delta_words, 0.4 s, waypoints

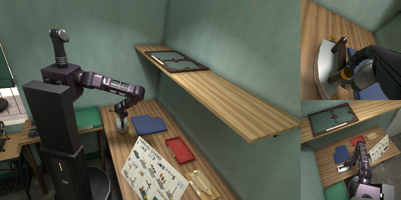R -173 906 1157, -1 100 0, 27 0 96, 32, tips 12 17 104, 20 61 106, 6 61 105, -9 34 55, -18 33 50. Base. Camera 1048, 4 51 86, 100 -8 0

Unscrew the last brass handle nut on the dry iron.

R away 1 cw 12 open 1t500500500i500500500m500499500r500500499l501500500 B500500500
